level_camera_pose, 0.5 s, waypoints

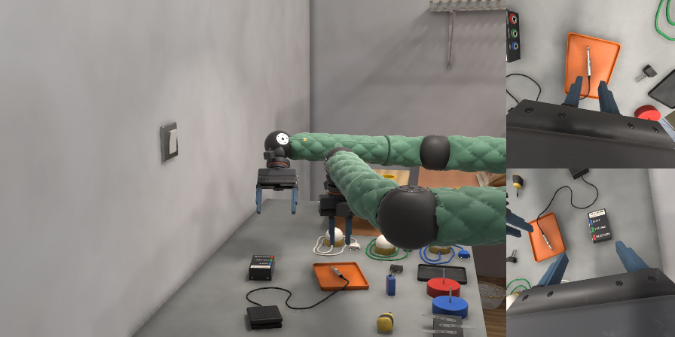R 54 494 1725, -8 78 -62, -99 0 13, 88. L 219 544 1591, -1 100 0, 100 1 1, 30. Camera 649, 0 21 98, 100 2 0
R514624681492578438401500513088 L555636648499600500600501501030

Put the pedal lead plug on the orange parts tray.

R513623681 L554630648500600500600500501030
